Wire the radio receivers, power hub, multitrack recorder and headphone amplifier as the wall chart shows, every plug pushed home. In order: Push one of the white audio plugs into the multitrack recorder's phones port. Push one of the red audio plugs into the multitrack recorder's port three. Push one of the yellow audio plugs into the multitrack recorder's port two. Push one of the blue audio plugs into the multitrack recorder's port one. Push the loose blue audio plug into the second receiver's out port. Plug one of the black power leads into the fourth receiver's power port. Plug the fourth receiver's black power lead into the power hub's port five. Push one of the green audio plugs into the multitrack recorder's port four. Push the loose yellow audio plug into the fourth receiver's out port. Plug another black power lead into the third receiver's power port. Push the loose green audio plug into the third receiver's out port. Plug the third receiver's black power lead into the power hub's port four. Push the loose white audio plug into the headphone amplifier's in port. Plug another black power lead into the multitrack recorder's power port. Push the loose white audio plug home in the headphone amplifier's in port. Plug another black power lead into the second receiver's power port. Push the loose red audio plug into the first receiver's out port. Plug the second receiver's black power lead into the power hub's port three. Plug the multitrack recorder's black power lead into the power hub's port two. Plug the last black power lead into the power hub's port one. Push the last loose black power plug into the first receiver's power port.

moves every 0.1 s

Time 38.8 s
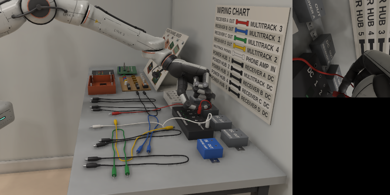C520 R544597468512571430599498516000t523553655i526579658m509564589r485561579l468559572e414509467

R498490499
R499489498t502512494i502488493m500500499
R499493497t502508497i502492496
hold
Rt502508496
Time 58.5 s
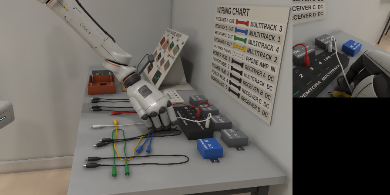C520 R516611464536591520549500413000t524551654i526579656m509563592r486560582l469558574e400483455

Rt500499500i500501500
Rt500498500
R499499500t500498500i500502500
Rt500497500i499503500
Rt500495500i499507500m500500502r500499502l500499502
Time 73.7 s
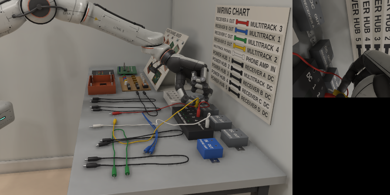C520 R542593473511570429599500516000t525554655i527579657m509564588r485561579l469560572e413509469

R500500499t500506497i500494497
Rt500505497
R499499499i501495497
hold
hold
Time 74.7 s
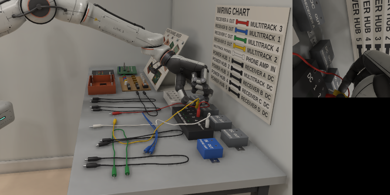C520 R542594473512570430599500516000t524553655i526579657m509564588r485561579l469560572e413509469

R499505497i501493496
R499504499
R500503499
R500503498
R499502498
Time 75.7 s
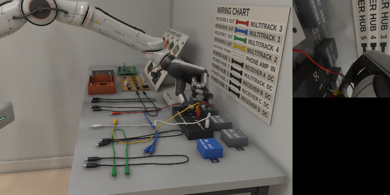C520 R542598472512570430599499516000t524554655i526579657m509564588r485561579l469560572e414510469

R497501500t501511495i501490494
R498501501t502512494i502488493
R499501502t502514494i503487493
R498501504t502515493i503485492
R497501505
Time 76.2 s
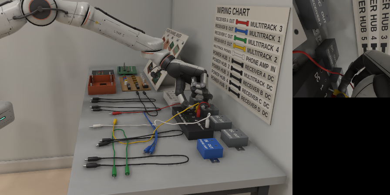C520 R542598473512570430599499516000t524554655i527579657m509564588r485561579l469560572e414511469

R497499505t502514493i501486492
R498499506t503515492i503484491
R498499507
R497500507
R496502507
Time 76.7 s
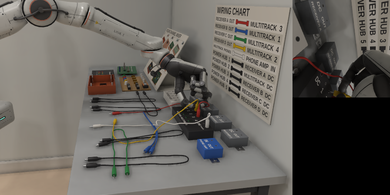C520 R542597475512570430599499516000t523554655i527579658m509564588r485561579l469560572e414511470

hold
R497503502
hold
R498503500
hold
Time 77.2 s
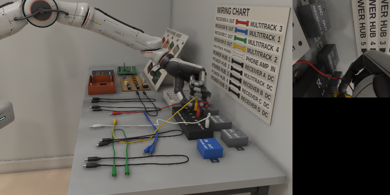C520 R542598477512570430599499516000t523554655i527579658m509564588r485561579l469560572e414512471

R498503499500500500500
hold
hold
hold
R497500500
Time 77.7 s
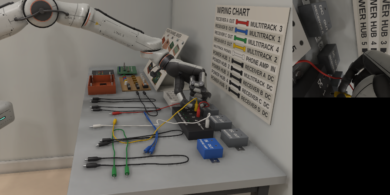C520 R542598476513570430599499516000t523554655i527580658m509564588r485561579l469560572e414512471

hold
hold
hold
hold
R499499499
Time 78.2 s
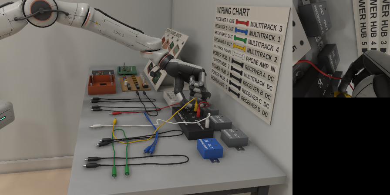C520 R542598476513570430599499516000t523554655i527580658m509564588r485561579l469560572e414512471

hold
R499499498
hold
R499499498
R499499498
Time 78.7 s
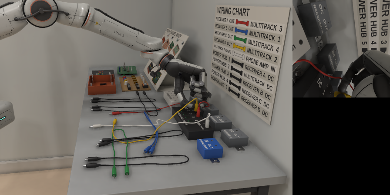C520 R542598476512570430599499516000t523554655i527580658m509564588r485561579l469560572e414512471

R499500498
Rt503514493i502485491
Rt503513494i502486492
Rt503514493i502485491
Rt503516492i502484490
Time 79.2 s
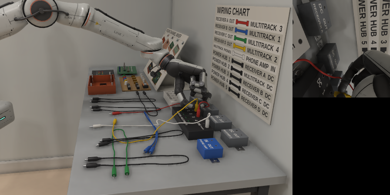C520 R542598476512570430599499516000t523554655i527580658m509564588r485561579l469560572e414512471

hold
R498500500t504519490i503481488m500500501
R497501501t506528483i506473481r500500501l501499501
R496503502t507530481i507471479
R496507502i507470479l501500500
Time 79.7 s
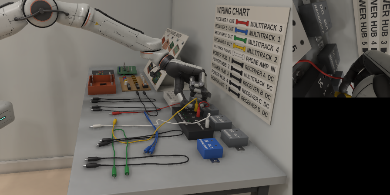C520 R542599476513570430599498516000t522555655i526580658m509564589r485561580l469559573e414512471

R496510501t507530481r500500499
R495512500
R494511499
R495512499
R496512500
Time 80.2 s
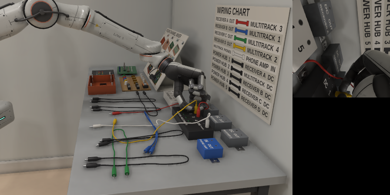C520 R541601476513570430599498516000t521555654i525580659m509564589r486561579l469559572e414513471

R495509500
R495508499
hold
R496507499
R497503500
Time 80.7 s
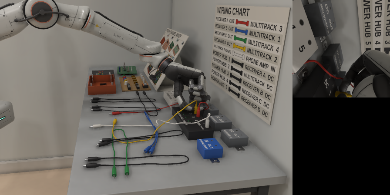C520 R541601477513570430599498516000t521555654i525580659m509564589r486561579l469559572e414513471

R498499500
R499496500
R500494500
R500493500
hold
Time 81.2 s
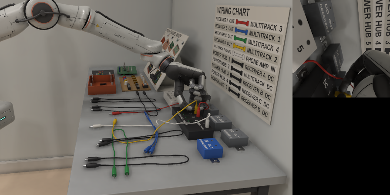C520 R542601476512570430599499516000t522555655i526580659m509564589r486561579l469559572e414513471

hold
hold
R497501500t507530481i507469477
R496507500
R496508499
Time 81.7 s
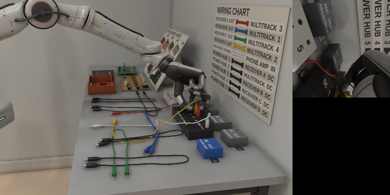C520 R542601476513570430599498516000t522555655i526580659m509564589r486561579l469559572e414513471

Ri507469478r500501500
R498505499t505522487i505477484m500499503r500499502l501499502
R499503500t504506495i502492493m500499508r500498505l501498504
Rt503495499i500504497m500496511r500497512l501497510
R499502500t502493500i499506498m500499512r500498510l501498506
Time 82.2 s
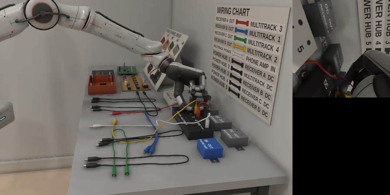C520 R542602477512570430599499516000t524553654i526581656m509561599r486558588l469556579e414514471

R498497501t502493501i499507500l500499503
R496490502t500496501i499504501m500502505r500500503l500500502
R494479505t500499500i500500501r500500503l501499503
R494469508t500501500i500499500l501499503
R494457509l501500502
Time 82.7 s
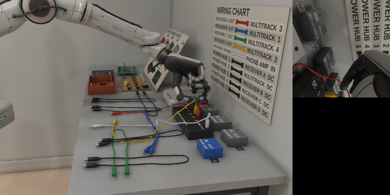C520 R540591480513570430599499517005t525548655i525586657m509562605r486557594l470555583e412509472

R493452505
R487454489i500499500
R479466472
R473479459
R469491454
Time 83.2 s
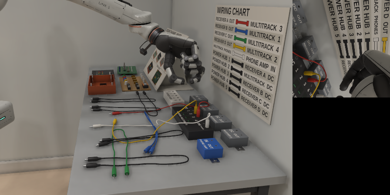C520 R530573468513570430599498517004t525548655i525585657m509562605r486558594l470556584e402490465

R468498451
R468500451
R468500450
R468500451
R469500454
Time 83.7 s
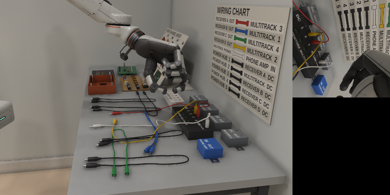C520 R513573442513570430598498517004t525548655i525585657m509562605r486558594l470556584e388472452

R472500458
R477499465
R482499474
R488499484
R493500490
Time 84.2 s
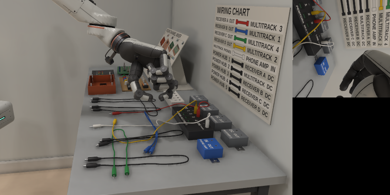C520 R504573428513571430599499517004t525548655i525585657m509562605r486558594l470556584e379466445

hold
R499499498
hold
hold
hold
R499495500e500496500
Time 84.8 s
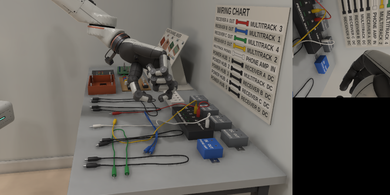C520 R503573427512570430599499516004t525548655i525585657m509562605r486558594l470556584e379466445

R499489500e500490500
R499482499e500483500
R498477499e499479500
R498472499e497477499
R499473500e498478499
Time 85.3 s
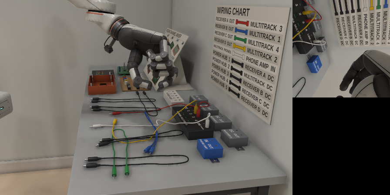C520 R503562427512570430599499516004t525548655i525585657m509562605r486558594l470556584e379457445

R499477499e500479500
R499480499e501480500
R499480499e500480500
R499478499e500480500
R498479499e500480500
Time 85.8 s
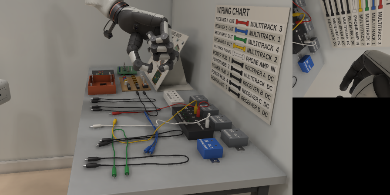C520 R503550427512570430599499516004t525548655i525585657m509562605r486558594l470556584e378445444

R498479499e500480500
R499479500e500480500
R499480500e501480500
R499479499e501479500
R499483499e502480500
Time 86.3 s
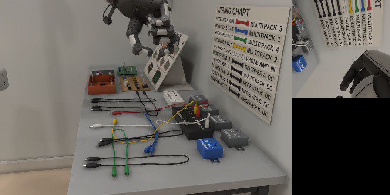C520 R504539427512570430599499516004t525548655i525585657m509562605r486558594l470556584e379434445

R499488499e502485500
hold
R498498499
hold
hold
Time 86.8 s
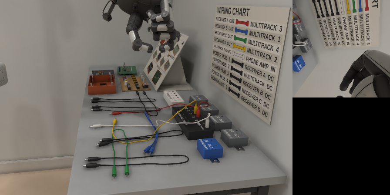C520 R503538427512570430599499516004t525548655i525585657m509562605r486558594l470556584e379431445

hold
B500501500
B503508500
B507521500
B512535500
B515546500
